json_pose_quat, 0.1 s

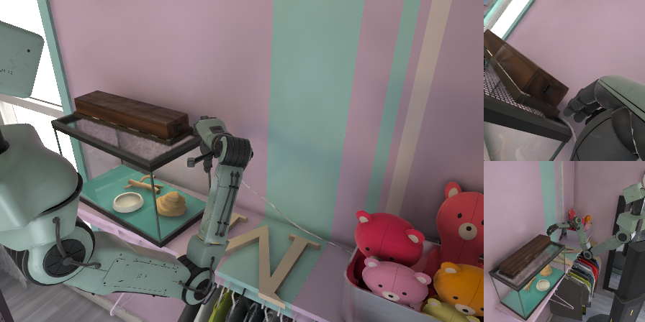R 414 463 323, -7 61 -79, -5 79 61, 108, tips 20 -7 149, 27 119 150, 5 122 150, -16 123 145. Camera 270 -574 864, 21 85 -49, 97 -25 0
{"arm": {"position": [0.414, 0.463, 0.323], "rotation": [0.025, 0.034, -0.946, -0.322], "gripper": 0.108, "thumb": [0.020, -0.007, 0.149], "index": [0.027, 0.119, 0.150], "middle": [0.005, 0.122, 0.150], "ring": [-0.016, 0.123, 0.145]}}

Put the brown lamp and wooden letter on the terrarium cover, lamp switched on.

{"arm": {"position": [0.431, 0.446, 0.315], "rotation": [0.027, -0.040, -0.949, -0.313], "gripper": 0.089, "thumb": [0.020, 0.004, 0.149], "index": [0.027, 0.109, 0.150], "middle": [0.005, 0.112, 0.150], "ring": [-0.016, 0.114, 0.145]}}
